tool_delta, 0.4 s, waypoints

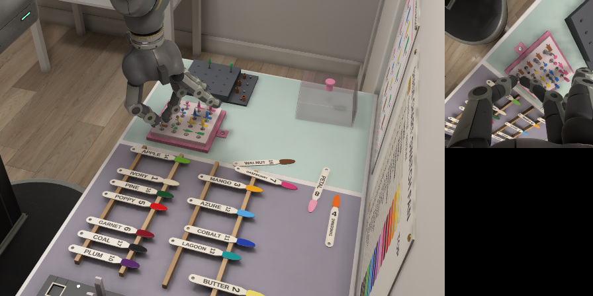R -109 679 831, 7 100 4, 88 -8 48, 3, tips 0 -15 176, 30 115 165, 0 11 178, -30 113 166. Base. Camera 739, 2 68 73, 100 -3 0

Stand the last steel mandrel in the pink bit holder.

R499499506500500500498t500502499i500505495m500497499r500506495
